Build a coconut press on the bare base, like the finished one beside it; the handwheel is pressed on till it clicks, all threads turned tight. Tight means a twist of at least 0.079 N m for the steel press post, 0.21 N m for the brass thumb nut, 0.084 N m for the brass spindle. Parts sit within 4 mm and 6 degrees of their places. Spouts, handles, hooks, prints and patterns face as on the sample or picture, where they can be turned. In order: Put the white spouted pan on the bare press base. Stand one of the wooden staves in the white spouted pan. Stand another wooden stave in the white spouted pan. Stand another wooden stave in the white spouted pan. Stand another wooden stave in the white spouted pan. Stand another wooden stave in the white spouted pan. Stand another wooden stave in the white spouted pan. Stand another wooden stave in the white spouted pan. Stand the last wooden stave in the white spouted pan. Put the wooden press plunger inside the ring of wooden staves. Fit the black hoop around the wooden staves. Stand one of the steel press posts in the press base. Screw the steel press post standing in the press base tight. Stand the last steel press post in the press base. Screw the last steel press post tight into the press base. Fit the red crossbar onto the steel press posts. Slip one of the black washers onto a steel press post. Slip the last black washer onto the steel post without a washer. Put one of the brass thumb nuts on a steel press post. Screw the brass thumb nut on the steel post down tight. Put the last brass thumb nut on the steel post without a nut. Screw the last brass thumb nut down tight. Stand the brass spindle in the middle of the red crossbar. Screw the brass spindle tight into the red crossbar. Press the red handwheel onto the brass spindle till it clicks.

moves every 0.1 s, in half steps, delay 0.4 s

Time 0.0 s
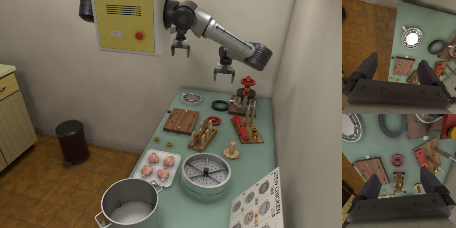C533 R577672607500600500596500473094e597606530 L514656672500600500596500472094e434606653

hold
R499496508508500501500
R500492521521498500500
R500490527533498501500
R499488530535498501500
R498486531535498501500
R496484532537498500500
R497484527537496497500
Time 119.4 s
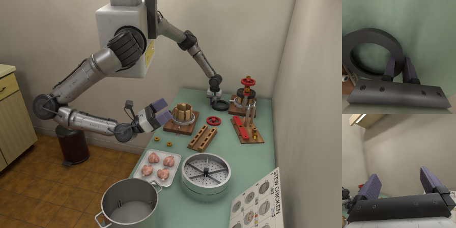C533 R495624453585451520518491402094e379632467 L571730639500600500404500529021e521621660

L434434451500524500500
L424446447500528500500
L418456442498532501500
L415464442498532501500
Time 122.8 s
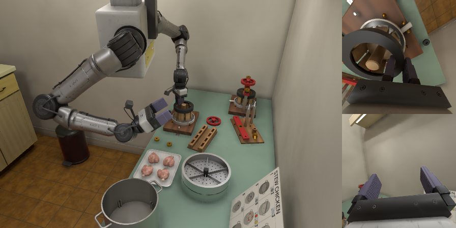C533 R495624453585450520518491402094e379633467 L511706597500600500454500589021e511619668

hold
hold
hold
hold
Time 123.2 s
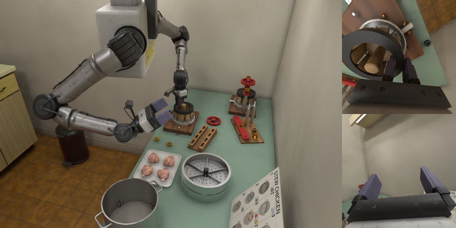C533 R495624453585450520518491402094e379633467 L511708597500600500454500589021e511620668

L500502500500500500510
L500502500500500500509
hold
hold
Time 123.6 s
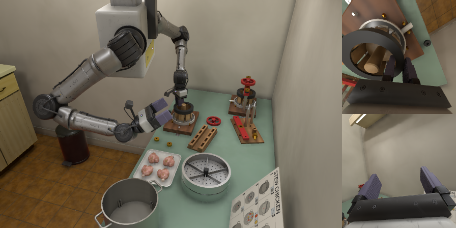C533 R495624453585450520518491402094e379633467 L511708597500600500454500589021e511620668

hold
hold
hold
hold
L500476500
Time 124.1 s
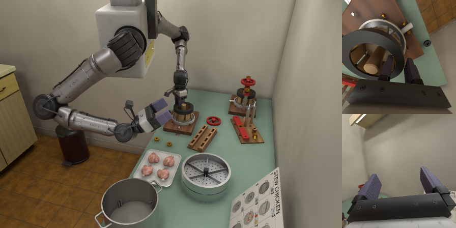C533 R495624453585450520518491402094e379633467 L511708597500600500454500589030e511620667

L504452499500498500507
L530438495500488500500
L558436487501478502500
L584448480500470500500e536474490
L595464475500466500500
L599474477500464500500
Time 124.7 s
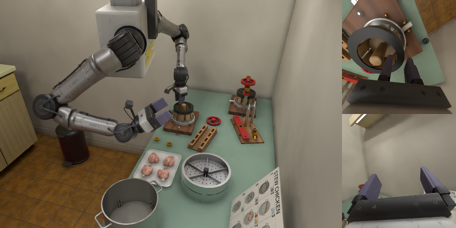C533 R495625453585451520518491402094e379633467 L513699597500600500451500587034e512616670

L599480477500462500500
L599486477500462500500
L599488477500464500500
L602490477500464500500
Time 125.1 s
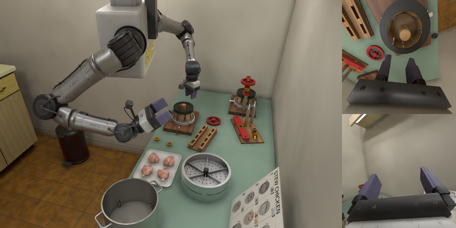C533 R495624453585450520518491402094e379633467 L533690592500600500431500572037e520612666

L602492477499464498500
L599492477499464498500
L598494478502464499500e543500452
L599498477502464499500
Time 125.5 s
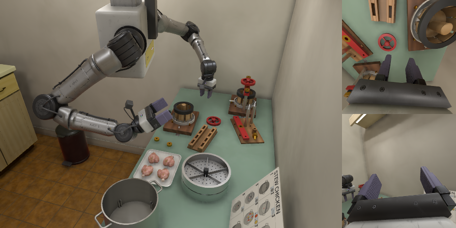C533 R495624453585450520518491402094e379633467 L555687587499600500413499550037e528612659

L599498477500462500500
L597500477500462500500
L599504477500464497500
L601508476500464497500
